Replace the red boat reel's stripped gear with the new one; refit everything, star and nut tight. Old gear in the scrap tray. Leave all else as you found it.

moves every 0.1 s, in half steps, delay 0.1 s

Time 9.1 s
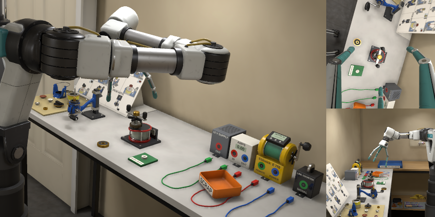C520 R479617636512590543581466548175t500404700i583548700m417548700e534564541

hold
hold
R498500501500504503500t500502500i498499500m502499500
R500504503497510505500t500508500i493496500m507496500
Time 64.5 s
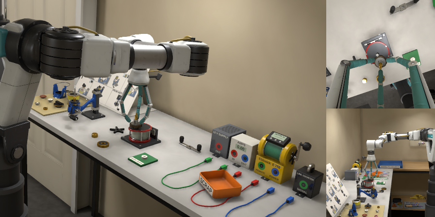C520 R485651646500600500487500401040t500473699i522513699m477513699e523567563

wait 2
Rt500502500i498498500m502499500
R499500498t500508500i493496500m507496500
Rt500511500i490494500m510494500
Rt500511500i491495500m509495500
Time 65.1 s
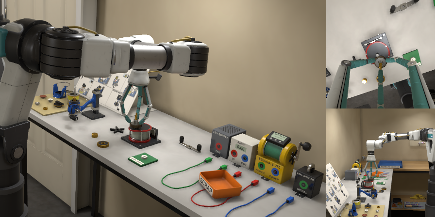C520 R485652646500600500487500401034t500476699i520511699m480512699e523567563

Rt500504499i494497498m505497499
Rt500501500i499499500m501500500
R497494500t500502499i497498499m503498499
R497488500t500507499i492495498m508496498
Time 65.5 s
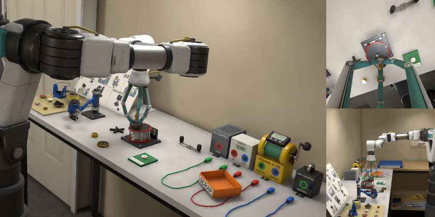C520 R485652646500600500487500401016t500485699i512507699m487507699e523568563

R497472500t500509497i489494496m510494496
R497456500
R497434500t500507498e503464497
R496424498
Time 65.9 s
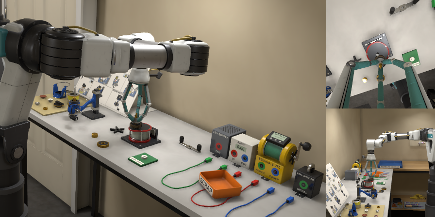C520 R485649646500600500487500401013t500487699i511506699m488507699e523566563

R496438498
hold
hold
hold
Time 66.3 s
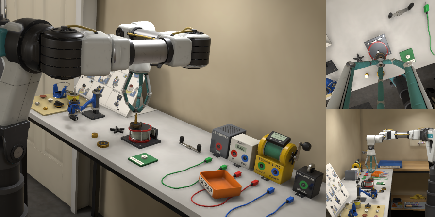C520 R485639646500600500487500401014t500487699i511506699m488507699e523561563

hold
R497496500
hold
R503496497
R527496485
R558498469
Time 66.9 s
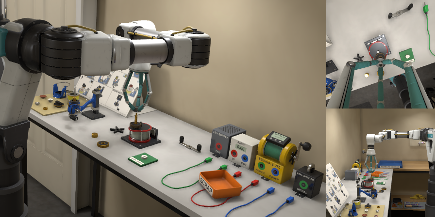C520 R485639646500600500487500401014t500487699i511506699m488507699e523560563

R591498452
R611500440e542500417
R620508435e542502410
R617524437e535508415
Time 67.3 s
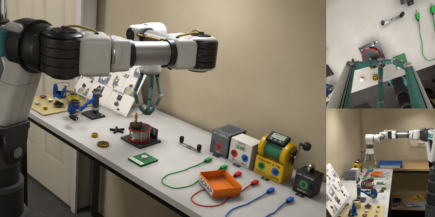C520 R498639640500600500487500401014t500487699i511506699m488507699e529561553

R592556451e524524438
R564590467
R534612482
R514622491
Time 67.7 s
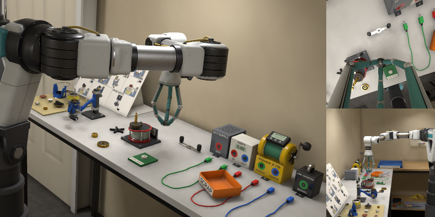C520 R514647632500600500487500401014t500487699i511506699m488507699e533564542

R502616496
R496602498
R496574498m510496497
R497548497e495520504
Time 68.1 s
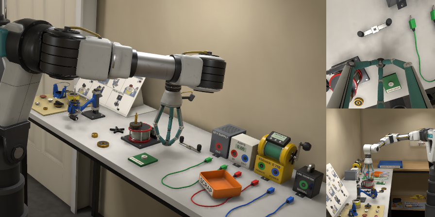C520 R517666631500600500487500401014t500487699i511506699m488507699e532573542

R499522498
hold
hold
Ri489495496m509494497
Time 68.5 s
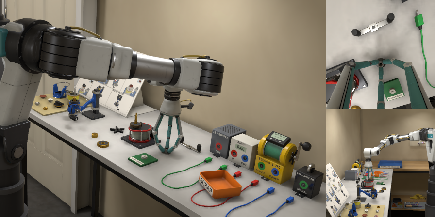C520 R517672630500600500487500401014t500487699i511506699m489508699e532575543

hold
hold
Rt500503499i495497498m505497498
R497496500t500501500i500499500m501500500
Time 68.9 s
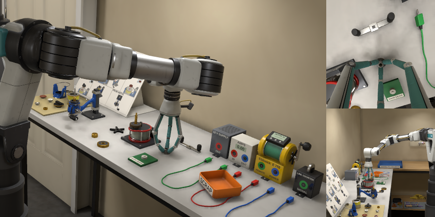C520 R517672630500600500487500401014t500487699i511507699m488507699e532575543

Rt500499500i501500500m499501500
R497492500t500498500i501501500m499501500
R497486500t500498500i502501500m498501500
R497472500t500497500i502501500m498501500
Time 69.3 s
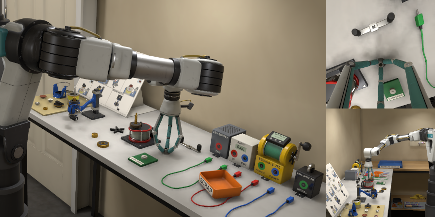C520 R517672630500600500487500401017t500485699i513507699m487508699e532575543

R497440500t500492500i508504500m493504500
R497406500t500486500i512507500m488506500
R496376501t500485500i514508500m486507500
R487362503t500490500e508438494
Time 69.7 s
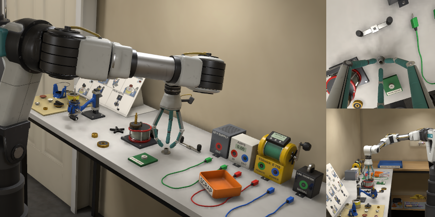C520 R517664631500600500487500401035t500476699i520512700m480512699e532572542

R462368517
R431390533
R398428550
R376460561
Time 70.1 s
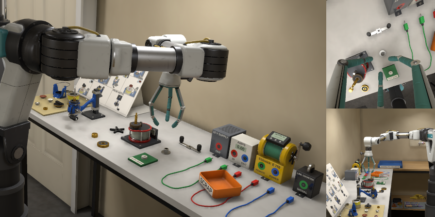C520 R512644633500600501487501401055t500466699i530517700m470517700e533563543

R367486563e457494591
R371504562e453500590
R404530545
R441554526
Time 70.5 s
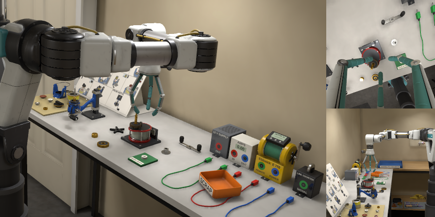C520 R492640643500600500487500401056t500466699i530517700m470517700e526561558

R475572511
R491572502
R497560500
R499542498
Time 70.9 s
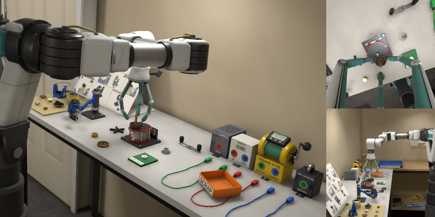C520 R485650646500600500487500401056t500466699i530517700m470517700e523566563

hold
R496508498
hold
hold
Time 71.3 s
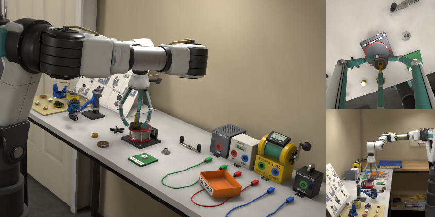C520 R485655646500600500487500401056t500466699i530517700m470517700e522569563

hold
R497500500t500502500i497499500m503499500
Rt500508500i493496500m507496500
R497500500t500502500i499499500m501499500
Rt500505499i493496498m507496498
